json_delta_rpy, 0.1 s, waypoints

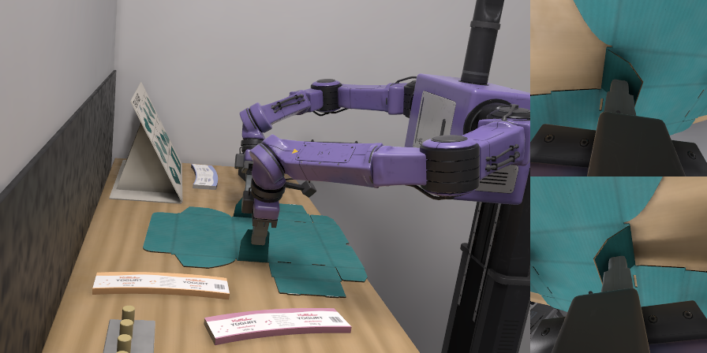R 530 -114 53, 1 37 -93, -3 -93 -37, 0. L 538 163 54, -1 -37 -93, -2 -93 37, 0. Base. Camera 718 1364 507, -14 -96 -25, -99 12 11

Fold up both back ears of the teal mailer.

{"right": {"position": {"x": 0.8, "y": 26.2, "z": -24.6}, "rotation": {"roll": -4.4, "pitch": -0.2, "yaw": -0.1}}, "left": {"position": {"x": -0.8, "y": -25.5, "z": -25.7}, "rotation": {"roll": 4.3, "pitch": -0.4, "yaw": -0.1}, "grip": 0.01}, "base": {"forward": 0.6, "left": 0.0, "turn_left": 0.0}}
